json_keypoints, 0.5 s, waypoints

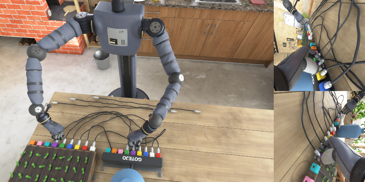R 683 -279 46, 54 -11 -84, -7 98 -17, 5, tips 16 33 125, 15 62 126, 7 45 63, -10 43 56, -22 42 51. L 661 183 47, 53 2 -85, -4 100 -1, 5, tips 16 -33 124, 16 -63 126, 7 -45 63, -11 -43 56, -22 -42 51. Base. Camera 971 241 990, -61 -8 -79, -14 99 1
{"right": {"points": [618.7, -265.6, 146.8, 683.7, -291.2, 48.5, 682.0, -266.3, 44.1], "thumb": [16.3, 33.3, 124.9], "index": [15.5, 62.4, 126.1], "middle": [6.6, 44.9, 62.6], "ring": [-10.1, 42.9, 56.0], "little": [-22.3, 42.1, 50.8]}, "left": {"points": [597.7, 181.3, 148.5, 660.6, 195.8, 46.5, 661.7, 170.6, 46.7], "thumb": [16.5, -33.4, 124.5], "index": [16.5, -62.6, 126.1], "middle": [6.7, -44.7, 63.1], "ring": [-10.5, -42.7, 56.0], "little": [-22.1, -42.1, 50.8]}, "base": [0.0, 0.0, 0.000]}

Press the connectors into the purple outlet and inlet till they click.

{"right": {"points": [597.2, -266.1, 143.0, 662.5, -293.9, 45.1, 660.5, -264.5, 40.0], "thumb": [15.5, 28.4, 123.9], "index": [15.0, 64.8, 125.8], "middle": [6.7, 41.8, 71.8], "ring": [-10.0, 40.0, 64.0], "little": [-21.4, 38.8, 57.7]}, "left": {"points": [576.7, 179.4, 144.7, 639.6, 196.3, 42.7, 640.9, 166.5, 43.0], "thumb": [15.7, -29.3, 124.5], "index": [15.4, -64.7, 125.1], "middle": [6.7, -42.1, 71.5], "ring": [-10.4, -40.3, 64.0], "little": [-21.1, -38.9, 57.4]}, "base": [-0.4, 0.0, 0.000]}
